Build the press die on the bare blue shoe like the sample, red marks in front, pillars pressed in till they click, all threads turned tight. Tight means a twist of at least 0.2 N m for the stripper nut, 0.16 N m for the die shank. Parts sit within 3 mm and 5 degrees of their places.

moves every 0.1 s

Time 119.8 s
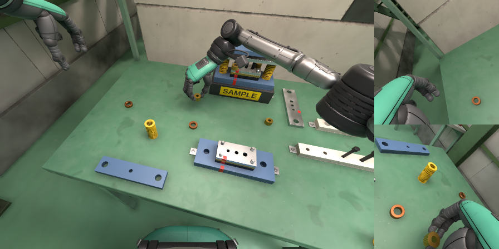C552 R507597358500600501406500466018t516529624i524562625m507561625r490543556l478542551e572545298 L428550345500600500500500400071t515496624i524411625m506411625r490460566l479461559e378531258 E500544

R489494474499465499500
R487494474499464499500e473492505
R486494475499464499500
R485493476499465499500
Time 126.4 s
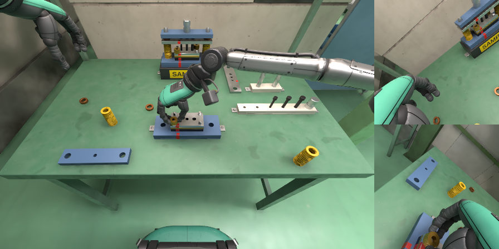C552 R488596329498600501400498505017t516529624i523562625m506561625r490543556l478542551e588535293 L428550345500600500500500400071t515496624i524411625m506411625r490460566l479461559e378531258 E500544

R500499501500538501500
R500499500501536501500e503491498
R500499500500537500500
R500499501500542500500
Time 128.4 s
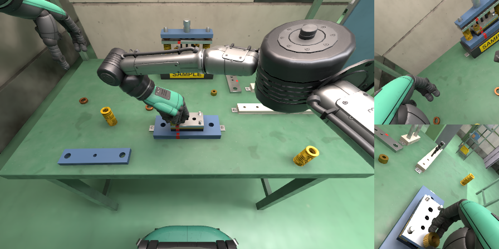C552 R489596329504600499600496500017t514529624i524562625m507562626r490543556l478542551e537532298 L428550345500600500500500400071t515496624i524411625m506411625r490460566l479461559e378530258 E500544

hold
hold
R500499500
hold
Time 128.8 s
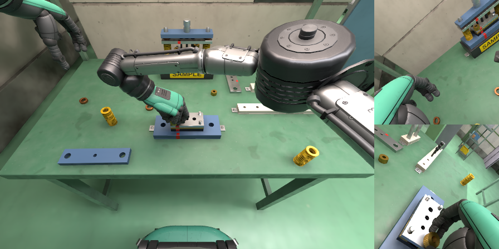C552 R489596329504600500600496500017t515529624i523562625m506561625r490543556l478542551e537532298 L428550345500600500500500400071t515496624i524411625m506411625r490460566l479461559e378531258 E500544

R500499500500497500500t502510497i499494498m500495498
R499499500500491501500t499500500i501500500m500500501e504502502
R499500501500477501500t500499500i500501500m500501500e515506503
R499500501500459500500t500498500i500501500m500501500e526504505
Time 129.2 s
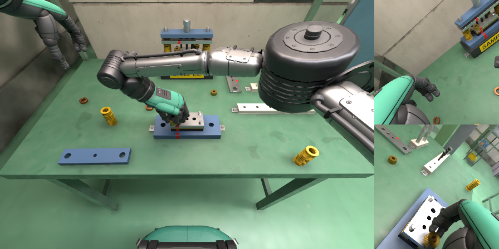C552 R489596329503600500599497517021t515528624i524564625m506563626r490543556l478542551e540533299 L428550345500600500500500400071t515496624i524411625m506411625r490460566l479461559e378531258 E500544

R499499500500446500500t500498500i499502500m500501499e533489505
R499499500500442500500t500497500i500502500m500502499
R499499499500442500500t500496500i500504500m500506499r500498504l500499503
R500500499500442500500t500498500m500506499
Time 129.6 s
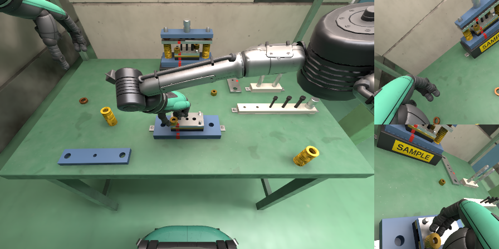C552 R488596329502600502554497584027t515525624i523566625m506567625r490543557l478541552e556527300 L428550345500600500500500400071t515496624i524411625m506411625r490460566l479461559e378531258 E500544

R501500499500441500500i500503500m500504500r500498507l501498506
R502500500500441500500m500501500r500500504e555489489
R502500500500442500500m500499500r500500504l500500503
R501499500499442500500l500500502e546493484
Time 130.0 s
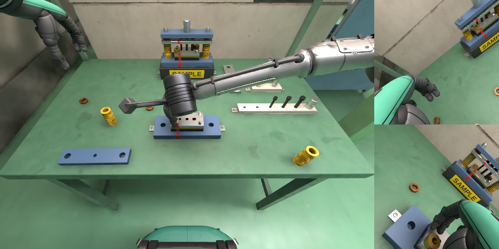C552 R488596329501600503470497595031t515524624i523569625m506570625r490541563l479539557e578523296 L428550345500600500500500400071t515496624i524411625m506411625r490460566l479461559e378531258 E500544

R501499500500448500500r500500502l500500502
R501500501500458501500
R501501501499466501500r500499501
R501500502499469501500r500499501
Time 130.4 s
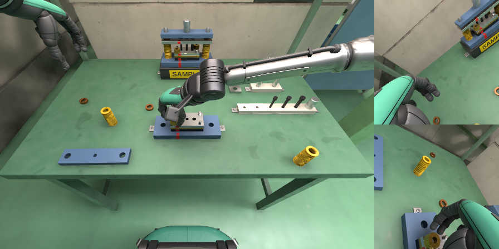C552 R488596329499600502418498557031t515524624i523569625m506570625r490541565l478539559e587521292 L428550345500600500500500400071t515496624i524411625m506411625r490460566l479461559e378531258 E500544

R501500502499469500500
R501500502500469500500
R501500501500469500500e503535502
R501500500500467500500e498546503
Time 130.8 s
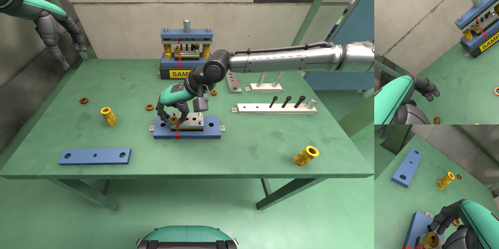C552 R488596329498600501401498515031t515524624i523569625m506570625r490540566l478539559e588528293 L428550345500600500500500400071t515496624i524411625m506411625r490460566l479461559e378531258 E500544

R501501500499459500500e485547506
R501501500499449500500
R500501500500443500500
R499500500500441500500
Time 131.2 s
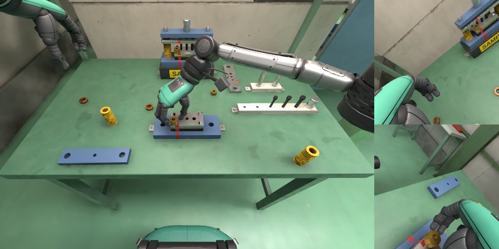C552 R489596329497600499410497457031t515524624i523569625m506570625r490540566l478539559e576543297 L428549345499600500500500400071t515496624i524411625m506411625r490460566l479461559e378530258 E500544

R499500500500441500500e435495512
R499500499500441499500
R499499500501441499500e430487501
R499500500501441499500
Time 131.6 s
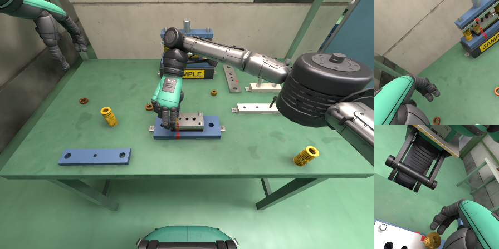C552 R489596329498600496474496403031t515524624i523569625m506570625r490540566l478539559e549541300 L428550345499600500500500400071t515496624i524411625m506411625r490460566l479461559e378531258 E500544

R499499500502443499500e446485492
R499498500502445499500e458478491
R500497501502461498500
R501498501501483498500
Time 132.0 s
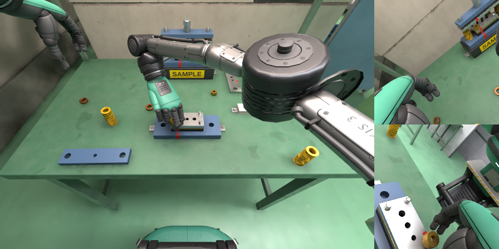C552 R488596329501600496555496417031t515524624i523569625m506570625r490540566l478539559e532535297 L428550345500600500500500400071t515496624i524411625m506411625r490460566l479461559e378531258 E500544

hold
hold
hold
hold
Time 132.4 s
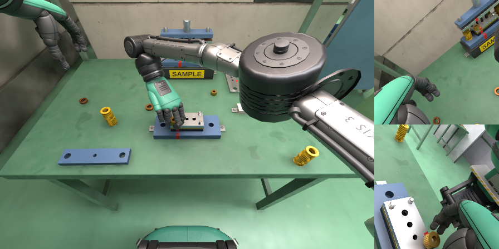C552 R488596329501600496558496419031t515524624i523569625m506570625r490540566l478539559e531535296 L428550345500600500500500400071t515496624i524411625m506411625r490460566l479461559e378531258 E500544

R500500500501501500500t500504500i500496500m500497500
R500500500501502500500t500505500i500495500m500495500
R500500500500505500500i500495500
R501500500500512500500t500504500i500495500m500495500
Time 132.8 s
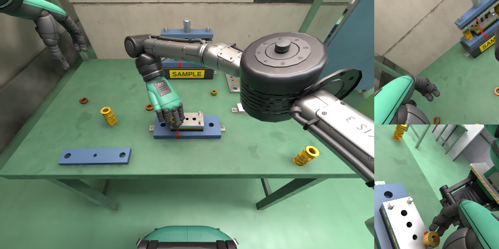C552 R488596329502600497555497416023t515528624i524565626m506565625r490540566l478539559e531535297 L428550345500600500500500400071t515496624i524411625m506411625r490460566l479461559e378531258 E500544

R501500500500530500500t500499500i500499500m500495500e517510505
R501500500500548501500m500498500
R502500501500557501500t501508498i499495499m500498499
R502499501500559501500t502517495i499491497m500495497r500500497l500500498e563505507
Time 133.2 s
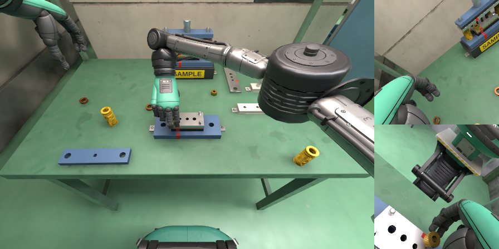C552 R488596329499600497497497400021t515528624i524564626m506564626r490540566l478539559e545539300 L428550345500600500500500400071t515496624i524411625m506411625r490460566l479461559e378531258 E500544

R501499500500560501500t502522493i498488496m499490495l501500497
R500499500500560501500r500500497e570500495
R500499500500560501500t504520494i498488496r500500497l501501498
R500498500501559501500m500492497r500500497l501500498e559490486
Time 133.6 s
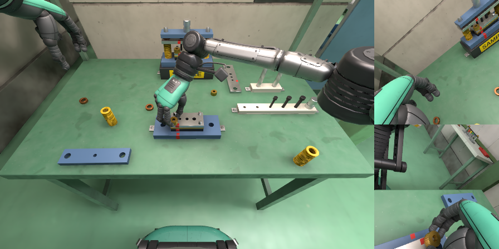C552 R488597329498600499421498438017t514530624i524563625m505562624r490540562l479540556e572539298 L428550345500600500500500400071t515496624i524411625m506411625r490460566l479461559e378531258 E500544

R500498500501554502500r500500497l500500498
R499498500501548502500r500500497l500500498e534477487
R499498500501543502500
R498498500501537501500r500501498l500501498
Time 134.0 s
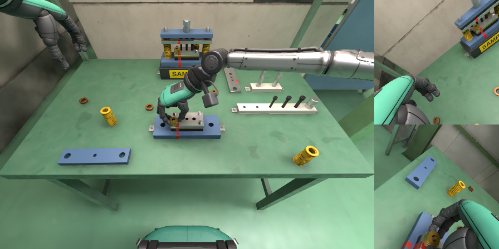C552 R488597329498600502400497506017t515530624i524563625m505561624r491540559l479540554e587530293 L428550345500600500500500400071t515496624i524411625m506411625r490460566l479461559e378531258 E500544

R498498500500533501500e499466497
R498498499500531501500e498477498
R498498499500533501500m500495498r499501499l500501499e500500500
R498498500500538501500
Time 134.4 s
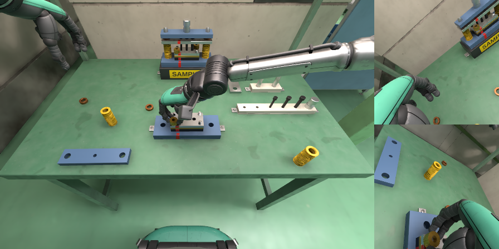C552 R489597329498600503414497552017t514529624i524563625m505561624r490541557l478541552e588522292 L428550345500600500500500400071t515496624i524411625m506411625r490460566l479461559e378531258 E500544

R498498500500541501500
R497498501501547501500t504521493r500501499l500500499
R497498501501554500500e464508515
R497498501501559500500
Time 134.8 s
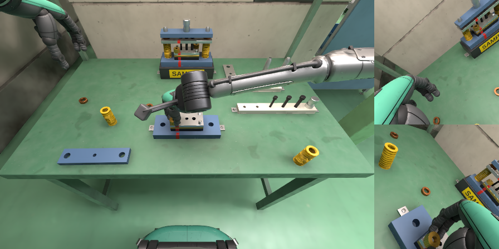C552 R488597329500600504466496594017t513529624i524562625m505561624r490542556l478542551e580526296 L428549345499600500500500400071t515496624i524411625m506411625r490460566l479461559e378530258 E500544

R497498502500560500500e445509515
R497498502500560500500
R498498501500560499500t508522493r500501500e444516506
R498499501500560499500e444504501
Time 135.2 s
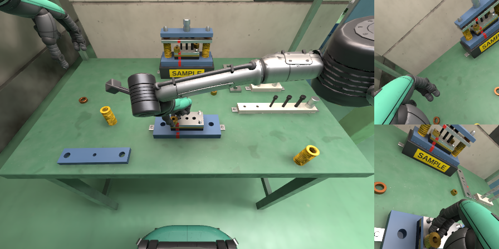C552 R488596329502600503550497586017t511529624i524561625m505562625r490542556l478542551e558532301 L428549345499600500500500400071t515496624i524411625m506411625r490460566l479461559e378530258 E500544

R498499501500560499500
R499499500500560499500e455508495
R500499500499559500500t508521493i498491497m500490496e460497493
R500499500499542500500e472492494
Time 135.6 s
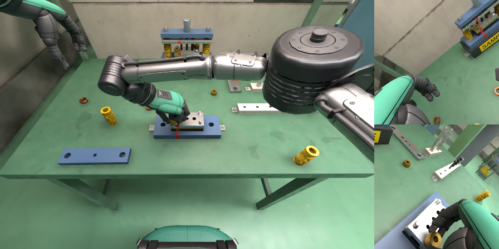C552 R488597330504600501596496527017t513531624i524562625m505563625r490543556l478542551e540533299 L428550345499600500500500400071t515496624i524411625m506411625r490460566l479461559e378530258 E500544

R499498499499519500500
R500499499499505500500
hold
Rt503518494m500491496
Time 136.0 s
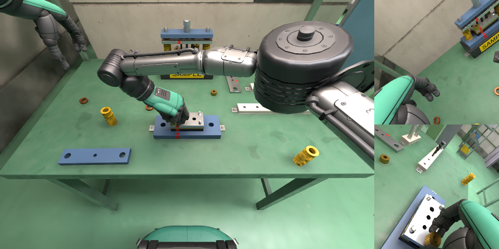C552 R488597330504600500600496500017t516531624i523562625m505563625r490543556l478542551e537532298 L428550345500600500500500400071t515496624i524411625m506411625r490460566l479461559e378531258 E500544

R499499500499496500500t501508498i499495499m500496499
R499499500499490499500t500499500i500501500m500501500e505501500
R500499499499474499500e516506503
R499499499499455500500t500498500i500501500m500501500e529504506
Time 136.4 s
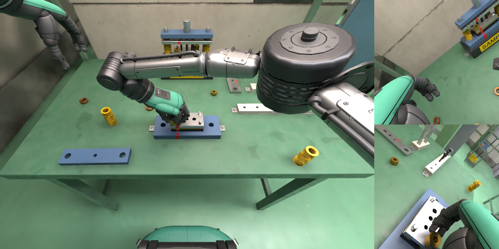C552 R488597330504600501598496519021t516529624i523564626m505565626r490543556l478542551e540533299 L428550345500600500500500400071t515496624i524411625m506411625r490460566l479461559e378531258 E500544

R499499499499444500500t500498500i500502500m500501500e536485505
R500498499500441499500t500496500i500504500m500503500
R500498498500442499500i500504500m501504499r500498503l500499504
R500500498500442499500i500503500m501503500r500497504l500499503
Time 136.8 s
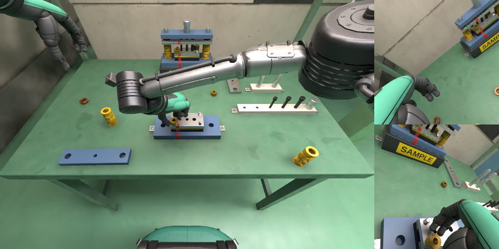C552 R488597330503600503551496586027t516525624i523568626m505568625r490542557l478541552e556526301 L428550345500600500500500400071t515496624i524411625m506411625r490460566l479461559e378531258 E500544

R501499499500442500500t499499500m501501500r500498506l501498506
R502500499500442500500l501499503e556490489
R502500500500441500500r500500502l500500503
R501500500500441499500r500500502l500500502e545492484
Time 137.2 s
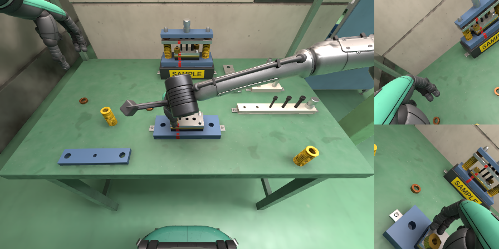C552 R488596329501600504466496594030t515525624i523569626m506569625r490540562l478540557e578522296 L428550345500600500500500400071t515496624i524411625m506411625r490460566l479461559e378531258 E500544

R501499500500450500500r500500502
R501499501499461501500r500500502
R501501501499468500500r500500502l501500501
R500500502499470500500
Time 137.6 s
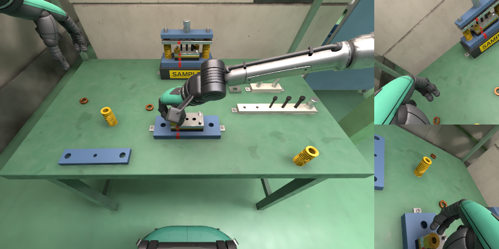C552 R488597329499600504417497556030t515525624i523569626m506569625r490540565l479539559e587519292 L428550345500600500500500400071t515496624i524411625m506411625r490460566l479461559e378531258 E500544

R500500502499471500500
R500499502500471500500l500500501e504523502
R501500500500470500500e506541502
R502501500500469500500e500549503
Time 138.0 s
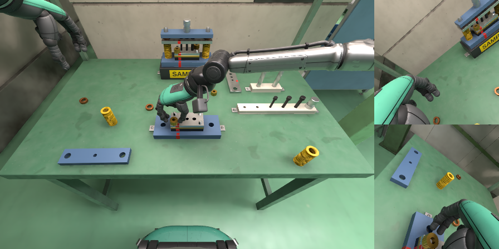C552 R488596329497600503402497521030t515524624i523569626m506569625r490540566l479539559e588528293 L428550345500600500500500400071t515496624i524411625m506411625r490460566l479461559e378531258 E500544

R502501501500461499500e487552505
R501502500500450499500
R500501500499444500500
R499500500499442500500
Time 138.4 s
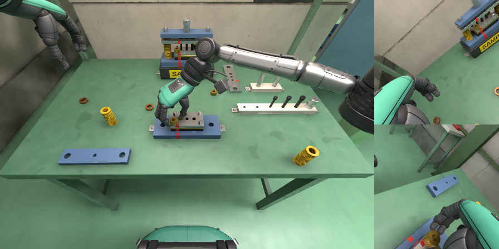C552 R489596329496600500413497450030t515524624i523569626m506569625r490540566l479539560e577544296 L428550345499600500500500400071t515496624i524411625m506411625r490460566l479461559e378530258 E500544

R499500499500441499500e435496514
R499500499501440499500
R499499500501440499500e429487502
R499499500501441498500
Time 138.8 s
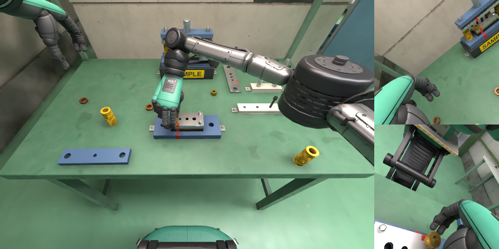C552 R488597329497600496483496402030t515524624i523569626m506569625r490540566l479539560e550542300 L428550345499600500500500400071t515496624i524411625m506411625r490460566l479461559e378531258 E500544

R499498501501443498500e441484491
R498498500501445498500e453477490
R499497502502459498500
R501498502502481498500e488489496
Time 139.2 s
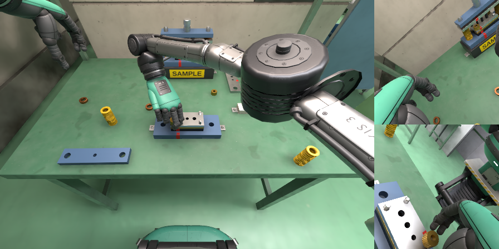C552 R488596329501600496554496416030t515524624i523569626m506569625r490540566l479539560e531535297 L428550345500600500500500400071t515496624i524411625m506411625r490460566l479461559e378530258 E500544

hold
hold
hold
R500499500500500500500
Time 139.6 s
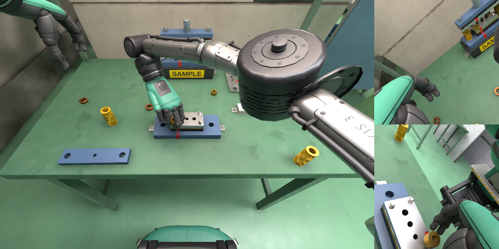C552 R488596329502600497557496418030t515524624i523569626m506569625r490540566l479539560e530534296 L428550345500600500500500400071t515496624i524411625m506411625r490460566l479461559e378531258 E500544

R500499500t500503500i500496500m500496500
R500500500500501500500t500505500i500494500m500495500
R500500500500503500500i500494500m500495500
R500500500500506500500t500504500m500495500
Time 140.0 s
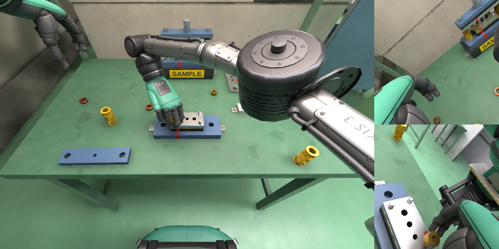C552 R488596329502600496555496417021t515528624i524565626m506564626r490540566l479539560e530534296 L428550345500600500500500400071t515496624i524411625m506411625r490460566l479461559e378531258 E500544

R500500500500513500500t500504500i500499499m500495500
R501500500501531500500t501503499i500496499m500498499e521512506
R502501501501549500500t502511497i499491498m500495497r500500498l500500498
R503500501500557501500t502518494i498488497m500492496r500500497
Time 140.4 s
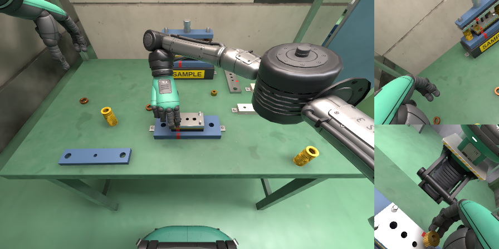C552 R488597330500600497506497400018t514530624i524564626m506562625r490540565l479539559e539538299 L428550345500600500500500400071t515496624i524411625m506411625r490460566l479461559e378531258 E500544

R502500501500559501500t504520493i498487496m500491496l501500497e564505508
R502500501500560501500r500500497
R502499500500560501500t505520494i498486496m500491497r500500497l501501498e571499495
R502499499500559501500r500500497l500500498
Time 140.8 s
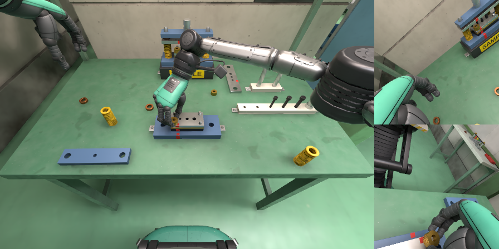C552 R488596329498600499427498432017t513531624i525563626m507562625r490540561l479540556e566539299 L428550345500600500500500400071t515496624i524411625m506411625r490460566l479461559e378531258 E500544

R502499499500558501500r500500497l500500498e559490485
R501499499500553502500
R500499499500548502500t506520493m499491496r500501497l500501498e532476488
R500499499500543501500
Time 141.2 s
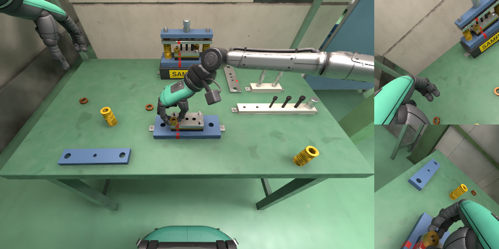C552 R488597329497600501400497501016t514530624i525563626m506561625r490541558l479540553e586533294 L428550345500600500500500400071t515496624i524411625m506411625r490460566l479461559e378530258 E500544

R499499498501536501500
R498498498500532501500m500493497r499501499l500501498
R498499498500530501500e498479498
R498499498500532500500e501502500
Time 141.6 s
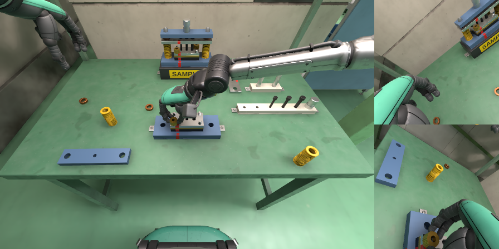C552 R489597329497600503411496546016t513530624i525562626m506560625r490542557l478541551e588521292 L428550345500600500500500400071t515496624i524411625m506411625r490460566l479461559e378531258 E500544

R498499498500536500500t507522493r500501499e502521502
R498499499500539501500
R497499499500545500500
R496499499500553500500e466508515
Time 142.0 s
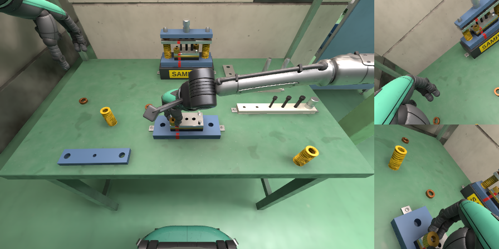C552 R488597329499600503455497589017t513529624i525562626m506560625r490542556l478542551e585528294 L428550345499600500500500400071t515496624i524411625m506411625r490460566l479461559e377531258 E500544

R496499499500558500500e453507517
R496499500500560500500e445509516
R496499500500560500500e442514512
R496499500500559499500t509523492m500494497r500501500e442515507
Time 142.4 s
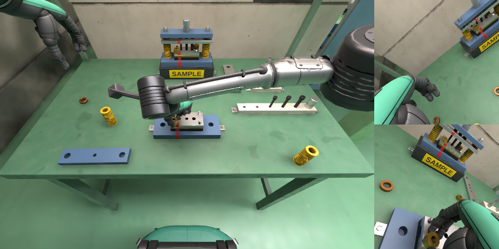C552 R489597329500600503529497596017t512529624i525561626m506560625r490542556l478542551e565532300 L428550345499600500500500400071t515496624i524411625m506411625r490460566l479461559e378531258 E500544

R495499500499559499500e442499502
R496499501500560500500e446497499
R496499502500560499500t511522492i497487495e453504495
R497500502499559499500e457499493
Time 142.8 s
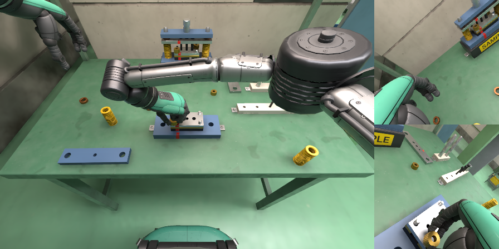C552 R488597329503600501595496530017t513531624i525563626m506562625r490543556l478542551e544534300 L428550345499600500500500400071t515496624i524411625m506411625r490460566l479461559e378531259 E500544

R497499502499544500500e470492493
R498498502500521500500
hold
R499499503t509520493i497484494m499490496
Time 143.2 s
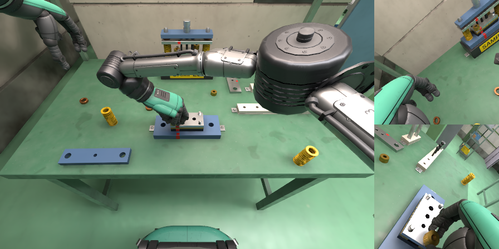C552 R488597329504600501600496501017t515531624i525564626m506562625r490543556l478542551e537532299 L428550345499600500500500400071t515496624i524411625m506411625r490460566l479461559e378531259 E500544

hold
Rt509519494m500491497
R499499502t504509498i498492498m501496499
R500499500t500500499i500500501m501501500
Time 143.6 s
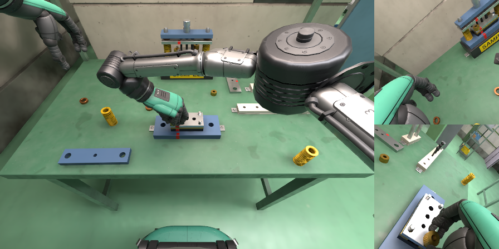C552 R488597329504600501600496501018t514530624i524564626m506562625r490543556l478542551e537532299 L428550345500600500500500400071t515496624i524411625m506411625r490460566l479461559e378531259 E500544

R499500500500500500500t500499500i500501500m500502500
R499500500500500500500t500499500i500502500m500502500
R500493499t501498500i500502499m500502500
R500482499499499500500t500497500i500503500m500503500e501485500
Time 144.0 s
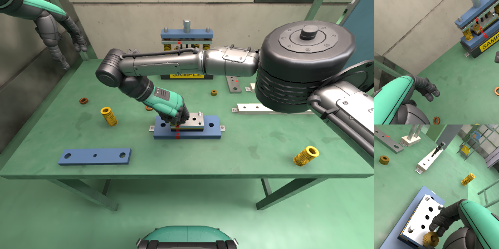C552 R488595329504600501600496501023t514528624i524567626m506566626r490543556l478542551e537532298 L428550345500600500500500400071t515496624i524411625m506411625r490460566l479461559e378531258 E500544

R500482499499491500500t500493500i500507499m500508499r500500503l500499503e504485501
R500489499499479500500t500494500i500506499r500499504e512495503
R501496500498470500500i499503499m500504500r500496505l501497504e519504504
R500499500499466500500r500498505l501499504e520501504
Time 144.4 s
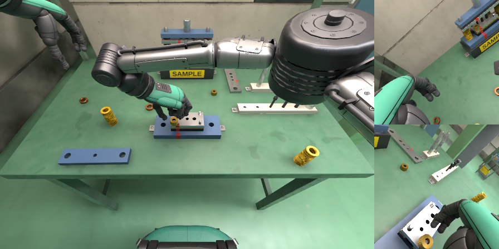C552 R488591329503600501594497534036t514522624i524573625m506573625r490540561l479539555e542529299 L428550345500600500500500400071t515496624i524411625m506411625r490460566l479461559e378531258 E500544

R499499500499465500500r500500504l500500503e519482501
R500499500499464500500r500501503l500500503e519474500
R500498500499465500500r500500502
R500500499499465500500
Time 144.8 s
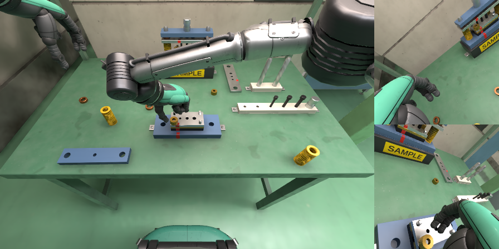C552 R488590329503600501564498577036t514522624i523573625m506572625r490541565l478539559e551521300 L428549345500600500500500400071t515496624i524411625m506411625r490460566l479461559e378530258 E500544

R500499500499465500500r500499501l500500501
R501499501499465500500
R501499500499465500500r500500501
R500500500500465500500
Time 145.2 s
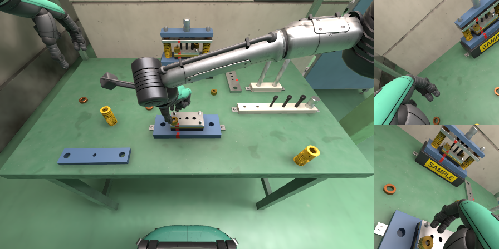C552 R488590329503600500517499599036t514522624i523573625m506572625r490540566l478539559e564518299 L428549345500600500500500400071t515496624i524411625m506411625r490460566l479461559e378530258 E500544

R500500500500465500500e532497494
R501499501499465500500l501500500
R501499501499465500500e531497491
R501500500499465500500
